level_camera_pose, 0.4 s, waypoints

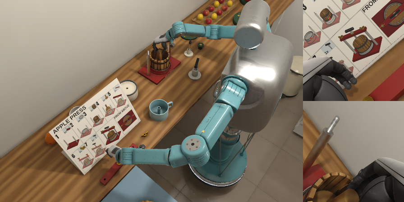R 34 1075 1193, -2 100 0, -90 -2 43, 24, tips 15 25 124, 21 65 125, 4 63 125. L -183 1157 511, 0 100 0, 79 0 -61, 62, tips 15 -8 124, 21 -85 125, 4 -85 125. Base. Camera 1221, -1 80 60, 100 2 0
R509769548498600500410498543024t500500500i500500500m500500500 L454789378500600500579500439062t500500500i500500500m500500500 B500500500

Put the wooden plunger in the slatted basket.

R509767548498600500410498543027t500499500i500501500m500501500 L454797378500600500580500440046t500492500i500508500m500508500
